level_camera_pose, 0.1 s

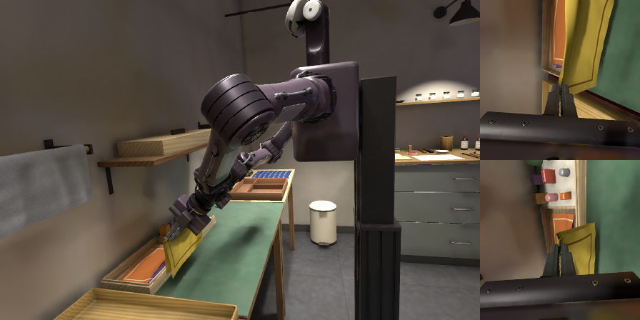R -173 340 961, -68 71 18, 68 71 -19, 3. L -229 341 763, -68 71 19, 68 71 -19, 2. Base. Camera 519, -1 17 99, 100 7 0
R457585490432571518568571481003 L443585441432571519568571481002 B500500500

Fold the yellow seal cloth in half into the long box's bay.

R453585491430569519566573482003 L440585442430569519566573481003
